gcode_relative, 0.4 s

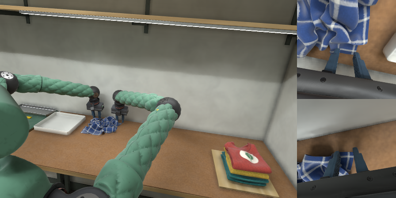R 1008 -102 23, 25 1 -97, -4 -100 -2, 30. L 1015 73 26, 23 -3 -97, 5 100 -2, 32. Base. Camera -257 -395 680, 93 7 -35, 11 -99 7

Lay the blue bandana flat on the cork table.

T1 G91 G1 X-8.3 Y0.6 Z-0.9 A0.0 B2.1 C0.0 S29.8
T2 G91 G1 X-2.4 Y0.4 Z-2.9 A0.2 B1.0 C0.0 S32.1
